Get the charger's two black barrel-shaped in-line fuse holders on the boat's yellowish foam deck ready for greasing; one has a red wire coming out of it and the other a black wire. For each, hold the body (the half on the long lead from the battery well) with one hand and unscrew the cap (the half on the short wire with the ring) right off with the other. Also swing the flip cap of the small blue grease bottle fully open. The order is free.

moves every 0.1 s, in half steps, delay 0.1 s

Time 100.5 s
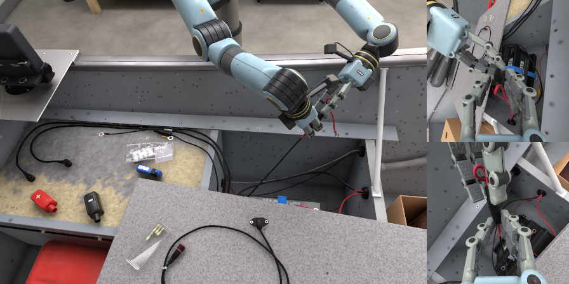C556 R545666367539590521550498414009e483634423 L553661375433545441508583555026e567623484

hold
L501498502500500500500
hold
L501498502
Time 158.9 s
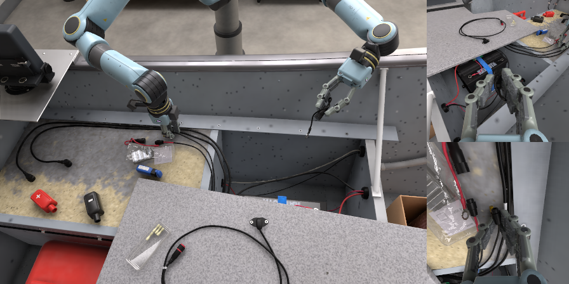C556 R444694390502600506524494597008e386633443 L553661376433545441434500575014e567625485

hold
hold
hold
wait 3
R500500500500500500510
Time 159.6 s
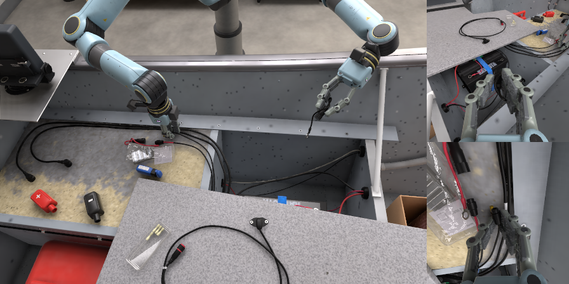C556 R444694390502600506523494597008e386633443 L553661376433545441434500575014e567625485

hold
hold
hold
hold
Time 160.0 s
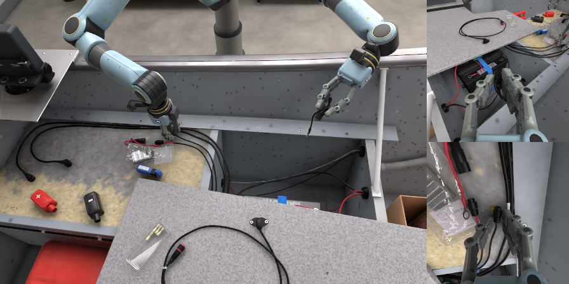C556 R444694390502600506523493597018e386633443 L553661376433545441434500575014e567625485

hold
hold
R502482499500502500508 L501498502485512486500
R504464492501508497500 L501498502469522470500
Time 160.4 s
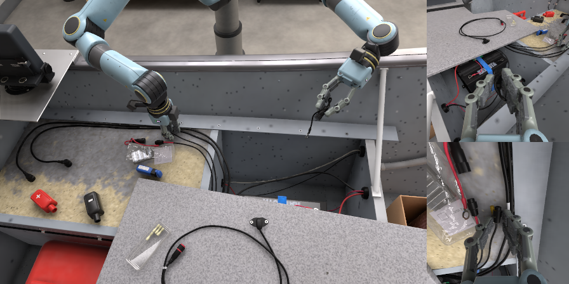C556 R444693390502600506524493597019e386632442 L553661376433545441437506577014e567625485

R516446478506520492500 L501498502462526466500
R531438465510536486500 L498500501462526466500
R548438453515554482500 L500500500462526466500
R562442444520568479500 L500500500464526466500
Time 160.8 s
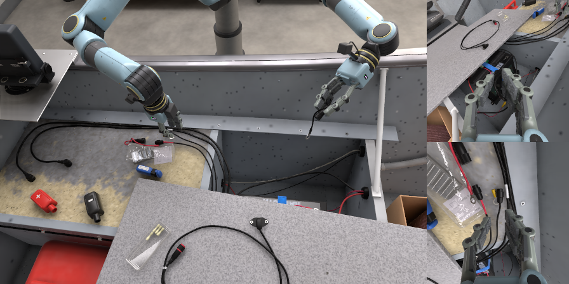C556 R450681383513598511547484587026e391633437 L553661376433545441458543580014e567626485

R571444441524572476500 L500498500464526466500
R578448441528574476500 L501498502462526466500
R583454444534572481500 L501500502462526466500
R590460446537570486500 L501500502464526467500
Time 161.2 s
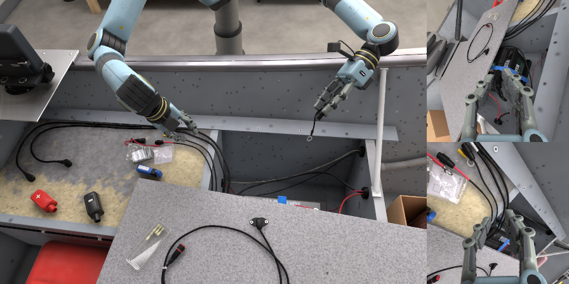C556 R465670370538591518579458546026e409641428 L553661376434545441488572569014e567626485

R600470451542570493500 L500498500464528467500
R609480459546570498500 L501498502465526469500
R618490468546566504500 L501498502477516480500
R623498477544564511500
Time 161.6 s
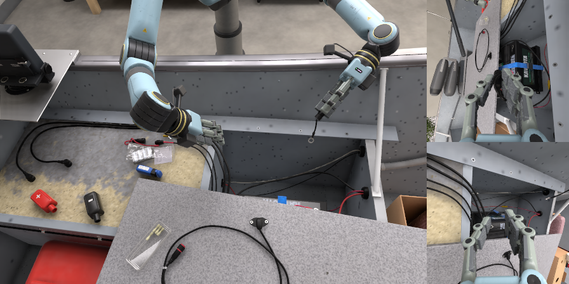C556 R487665360551582524586450487026e434642419 L553661376433545441514586550014e567624485

R627506488542560518500 L501498502499500498500
R626512499537556522500 L501498502
R625514508531552526500
R621514516526548527500
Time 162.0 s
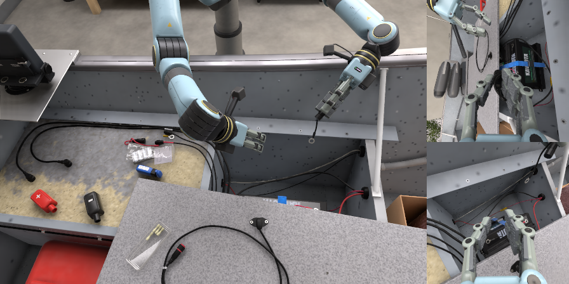C556 R514667359550583527576473441026e459638416 L553661376433546441515586549014e567625485

R614514522519544525500
R605512525512540524500
R591504527508532518500
R578494532504524513500
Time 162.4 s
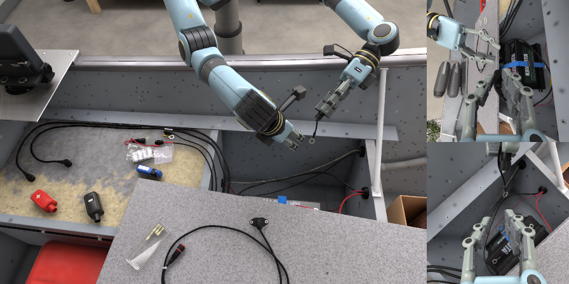C556 R536669363543587524559493419026e476634420 L553661376433546441515586550014e567625485

R559486531502514508500
R544482532501506504500
R531482526
R521486520
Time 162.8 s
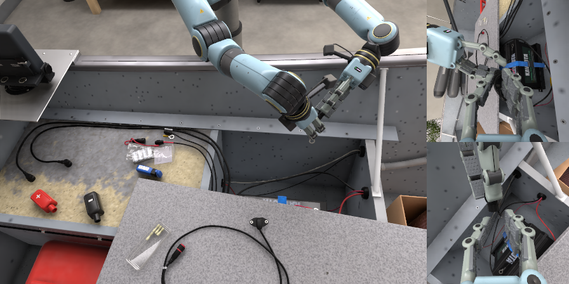C556 R547666369541589522553497415026e483634423 L553661376433546441515586550014e567625485

R510492511
hold
hold
R499498504
